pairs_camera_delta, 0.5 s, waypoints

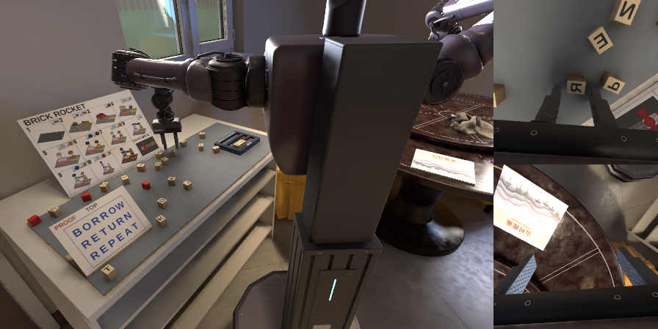R 646 -243 938, 1 85 53, -100 2 -2, 110. L -329 -79 1111, 1 85 53, -98 10 -15, 38. Base. Camera 582, -1 -85 -53

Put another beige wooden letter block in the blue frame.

R: position x=+0 y=+0 z=+0 rotation rx=+0.1 ry=+0.0 rz=+0.0 | L: position x=-1 y=+19 z=+11 | base forward=+0 left=+0 turn_left=+0.0
